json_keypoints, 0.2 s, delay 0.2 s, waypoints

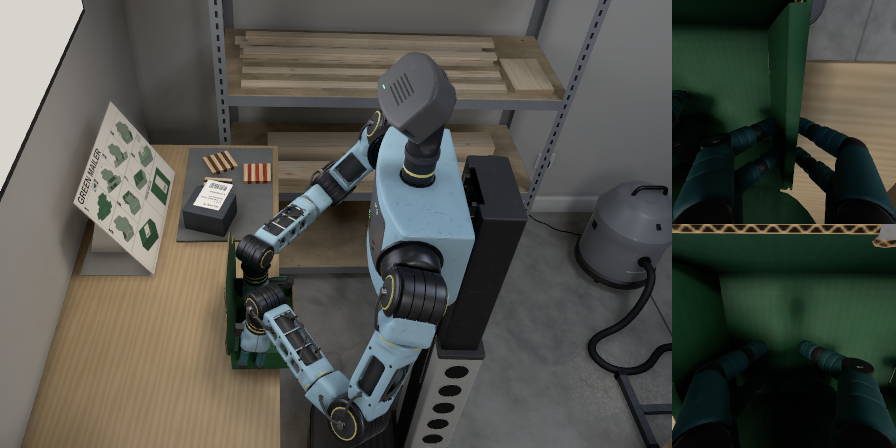R 373 -72 18, 1 1 -100, -6 100 1, 32, tips 19 -25 131, 19 22 130, -19 27 131, -19 -26 131. L 379 78 45, 19 -4 -98, -5 100 -5, 12, tips 19 16 128, 19 -12 127, -19 -11 126, -19 15 129. Base. Camera 270 917 1324, -6 -71 -70, -100 2 6
{"right": {"points": [371.7, -72.3, 138.3, 374.2, -97.2, 18.1, 370.9, -45.8, 18.5], "thumb": [19.0, -25.2, 131.0], "index": [18.6, 22.5, 130.4], "middle": [-18.6, 26.7, 130.9], "ring": [-18.6, -25.8, 131.2]}, "left": {"points": [356.1, 82.8, 162.4, 378.5, 93.9, 43.9, 380.2, 61.5, 45.7], "thumb": [18.7, 16.2, 128.3], "index": [18.6, -12.5, 126.6], "middle": [-18.6, -10.8, 126.1], "ring": [-18.6, 15.4, 129.2]}, "base": [0.0, 0.0, 0.000]}

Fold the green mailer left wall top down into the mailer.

{"right": {"points": [369.6, -73.6, 129.4, 373.3, -105.0, 9.5, 369.4, -43.0, 9.2], "thumb": [18.0, -30.1, 131.9], "index": [18.6, 28.8, 131.6], "middle": [-18.6, 24.0, 131.8], "ring": [-18.6, -26.6, 132.0]}, "left": {"points": [357.5, 85.6, 164.9, 379.6, 91.2, 46.7, 380.6, 71.2, 47.6], "thumb": [18.5, -5.3, 116.3], "index": [18.6, 21.5, 103.2], "middle": [-18.6, 23.2, 102.1], "ring": [-18.6, -22.6, 103.2]}, "base": [-0.2, -0.3, 0.000]}
